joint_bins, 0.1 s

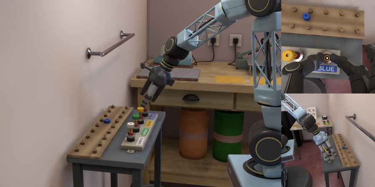R joints 14 1 -34 123 32 37 28, 501 -360 81, 48 -8 -87, -15 -99 0, 9, tips 0 -20 176, 30 95 176, 0 13 178, -30 94 177. Torso joints 274. Camera 495 1294 607, 2 -96 -28, -100 -2 0

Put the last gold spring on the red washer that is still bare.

128 129 128 129 130 127 126 0 128 128 128 128 128 128 128 128 128 128 128 128 128
